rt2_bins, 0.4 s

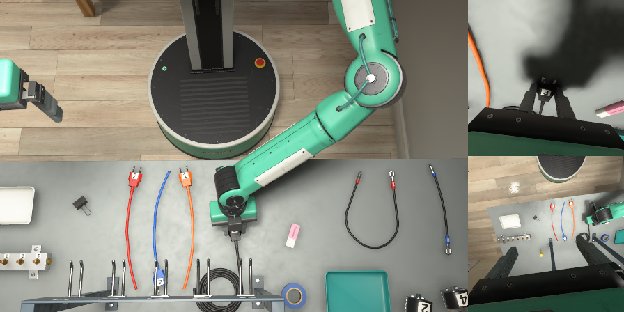R 544 -277 553, 0 0 -100, 0 100 0, 110. L 677 37 15, 38 2 -93, -6 100 -1, 34. Camera 777 19 1112, -26 3 -96, 7 100 1

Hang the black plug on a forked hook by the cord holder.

0 128 128 127 133 123 119 0 129 124 147 126 127 133 254
